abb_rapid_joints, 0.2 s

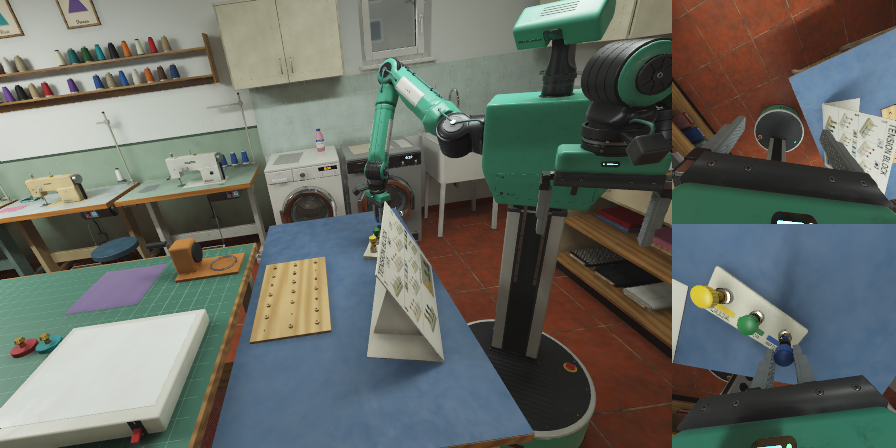R joints 48 138 -116 135 -109 30 -147, 37 -552 921, 0 0 -100, -54 -84 0, 26. L joints 112 20 -93 83 -70 97 -117, 611 51 1252, 0 0 -100, 0 -100 0, 110. Torso joints 709. Base. Camera 1142 -34 1511, -75 -50 -44, -50 86 -12
T_ROB_R: MoveAbsJ [48.3,138.0,-115.6,135.0,-108.9,30.3,-147.3], vmax, fine, tool0;
T_ROB_R: g_MoveTo 26.1;
T_ROB_L: MoveAbsJ [112.0,20.2,-93.3,82.7,-70.0,96.9,-117.0], vmax, fine, tool0;
T_ROB_L: g_MoveTo 110.0;
Set_torso [708.9];
Set_base [0.0,0.0,0.0];

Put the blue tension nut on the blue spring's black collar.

T_ROB_R: MoveAbsJ [48.1,137.7,-115.9,134.9,-108.9,30.0,-147.8], vmax, fine, tool0;
T_ROB_R: g_MoveTo 0.1;
T_ROB_L: MoveAbsJ [112.0,20.4,-93.3,83.0,-70.1,96.8,-116.8], vmax, fine, tool0;
Set_torso [710.2];
